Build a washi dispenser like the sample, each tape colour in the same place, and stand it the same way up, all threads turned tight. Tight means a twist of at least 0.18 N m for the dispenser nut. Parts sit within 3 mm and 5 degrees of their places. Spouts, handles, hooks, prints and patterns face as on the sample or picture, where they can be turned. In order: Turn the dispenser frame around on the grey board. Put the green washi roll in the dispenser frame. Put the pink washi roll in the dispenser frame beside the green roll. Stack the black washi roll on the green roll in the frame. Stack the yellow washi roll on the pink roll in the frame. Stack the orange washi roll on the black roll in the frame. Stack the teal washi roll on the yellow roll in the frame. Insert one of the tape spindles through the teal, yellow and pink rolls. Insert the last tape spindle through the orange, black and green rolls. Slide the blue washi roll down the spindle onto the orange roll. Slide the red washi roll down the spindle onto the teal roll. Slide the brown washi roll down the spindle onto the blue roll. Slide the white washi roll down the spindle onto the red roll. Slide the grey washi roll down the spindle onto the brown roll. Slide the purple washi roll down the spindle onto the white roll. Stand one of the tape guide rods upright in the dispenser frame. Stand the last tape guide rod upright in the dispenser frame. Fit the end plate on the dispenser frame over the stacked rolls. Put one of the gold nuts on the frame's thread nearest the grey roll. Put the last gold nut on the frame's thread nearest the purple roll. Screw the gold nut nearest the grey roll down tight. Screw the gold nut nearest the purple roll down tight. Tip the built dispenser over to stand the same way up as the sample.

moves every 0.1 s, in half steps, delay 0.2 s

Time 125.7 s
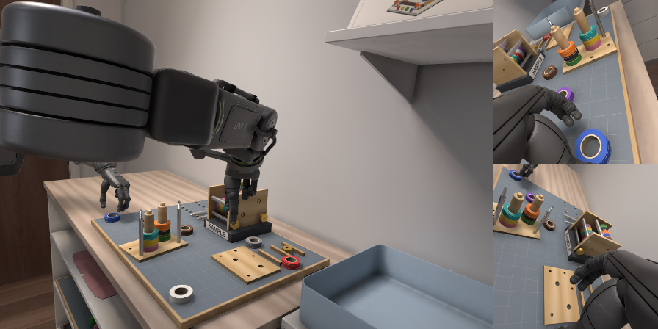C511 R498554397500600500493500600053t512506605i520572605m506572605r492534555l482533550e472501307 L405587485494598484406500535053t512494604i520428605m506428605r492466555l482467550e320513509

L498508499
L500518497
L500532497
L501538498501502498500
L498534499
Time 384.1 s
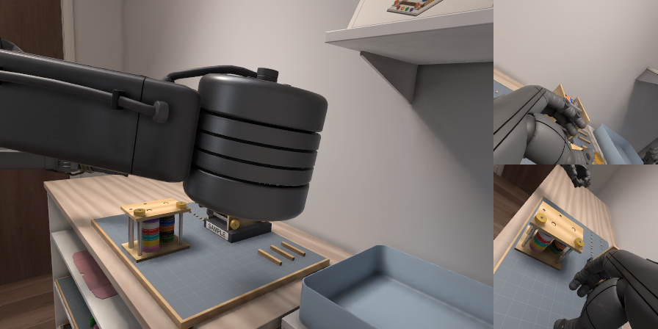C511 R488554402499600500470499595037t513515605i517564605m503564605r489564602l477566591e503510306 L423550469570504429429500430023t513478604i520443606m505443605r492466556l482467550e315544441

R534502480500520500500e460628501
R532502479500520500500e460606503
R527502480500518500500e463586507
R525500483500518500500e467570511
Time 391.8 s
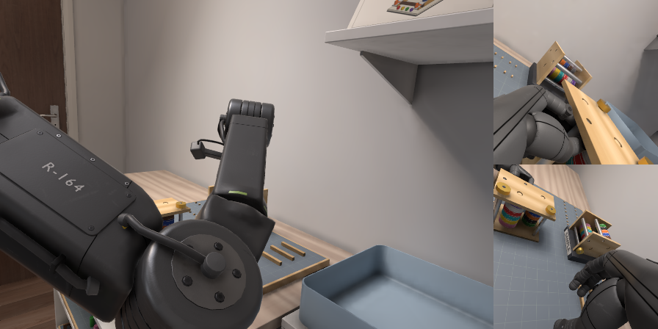C511 R499554397500600500493500600037t513515605i517564605m503564605r489564602l477566591e492540307 L443576445570512429429500430000t513464603i520457605m505459603r492466554l482467549e331566423

L523470468534502527500t502481491m499507496r500500498
L523470465538502530500r500500498l500500498
L525472462540500529500
L527474463540500529500i495511495r500500498l500500498
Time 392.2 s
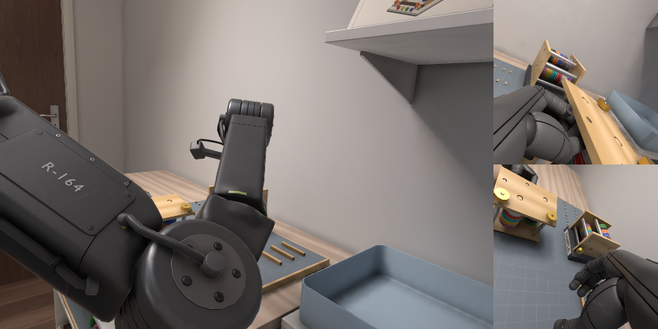C511 R499554397500600500493500600037t513515605i517564605m503564605r489564602l477566591e492540306 L447572441565534433428501431000t514463603i522457605m504461602r492467552l483467546e329558434

L529478464540500529500
L529482464538498530500t501483492i495512495r500500498l500500498
L526488467534498527500
L525490469533498526500i497514494r500499498l500499499
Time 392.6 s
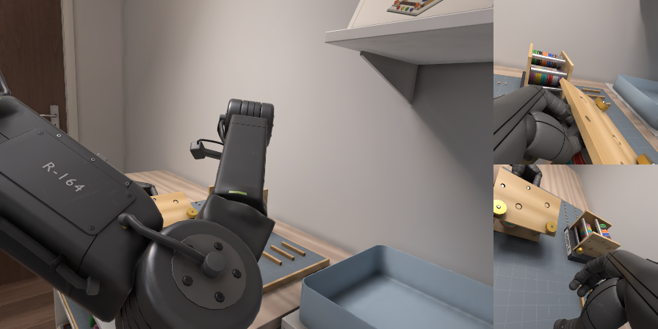C511 R499554397500600500493500600037t513515605i517564605m503564605r489564602l477566591e492540306 L451570435557558442427504432000t513462602i519456605m503462602r492467549l482467544e335557437

L524494470531500525500
L525496469531500525500t502485493r500499499
L525496469530500524500r500499499l500499499
L525498469531500522500
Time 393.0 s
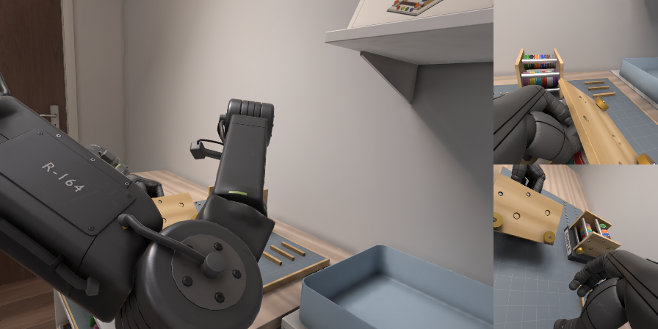C511 R499554397500600500493500600037t513515605i517564605m503564605r489564602l477566591e492540306 L455569430548574454427505432000t513462602i519456605m504463602r492466548l482466543e344559436

L525502469531500525500t501485493r500499500
L525504466533500526500
L526508464534500527500
L527510466534502527500r499499499e578486498
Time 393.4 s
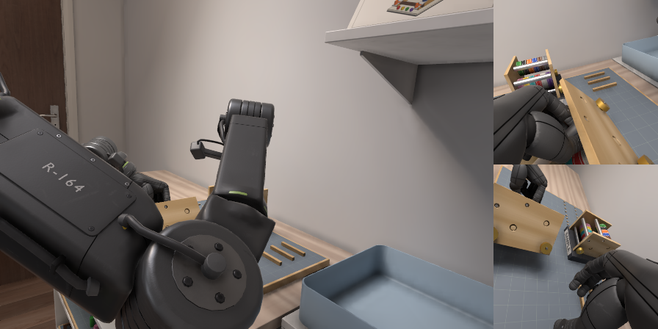C511 R499554396500600500493500600037t513515605i517564605m503564605r489564602l477566591e492540306 L459570426537587468426507433000t513462602i519457605m504463602r492465547l482465543e354559435

L529510464534502527500e581464517
L528512461533502526500e591402569
L526514464533502526500e604346595
L519516474531500525500e612316591
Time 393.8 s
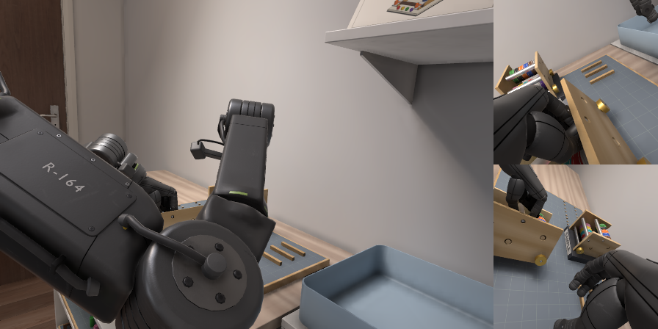C511 R499554396500600500493500600037t513515605i517564605m503564605r489564602l477566591e492540306 L464573420523596484425508435000t513462602i519457605m504463602r491464547l482465542e367554438

L512518484528498523500e607328558
L507514490525498520500e593356525
L506512495520498517500e575394502
L505512496515498513500t501486494e559426491
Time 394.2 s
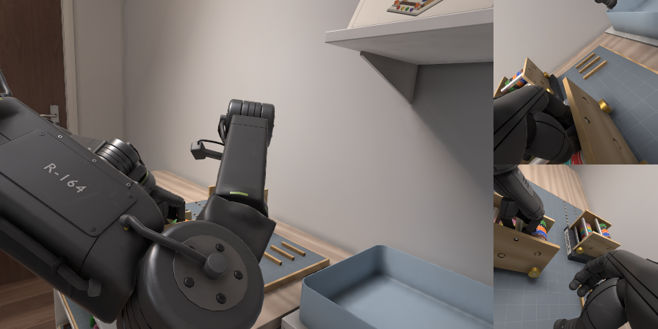C511 R499554396500600500493500600037t513515605i517564605m503564605r489564602l477566591e492540306 L467576416511599501423509436000t513462602i519457605m504463602r491464547l482465542e384528449

L504510495510500510500e544452487
L502508494509500509500e532470486
L501504496e523480489
L500502497
